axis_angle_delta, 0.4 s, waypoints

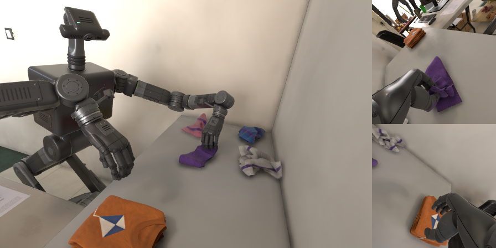R 478 -230 963, 0 0 -100, 100 8 0, 50, tips 15 14 124, 21 79 125, 4 79 125, -12 79 122, -28 81 110. L 578 235 851, 1 8 -100, 8 99 8, 0, tips 16 -43 122, 21 -58 125, 4 -56 124, -12 -53 122, -28 -55 110. Base. Camera 827 -562 1304, -38 83 -40, 89 45 9

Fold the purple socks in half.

right position: 0.0 0.0 0.0; gripper: 5.0; thumb: 0.0 -0.1 0.0; middle: 0.0 0.0 0.0; ring: 0.0 -0.1 0.0; little: 0.0 0.0 0.0
left position: -0.3 -1.3 -0.1; rotation: 1.00 -0.05 0.01 1.9; gripper: 0.0; thumb: 0.1 -1.0 -0.4; index: -0.1 0.9 -0.3; middle: 0.0 0.2 -0.1; ring: 0.0 0.0 0.0; little: 0.0 0.0 0.0
base: 0.0 0.0 0.0
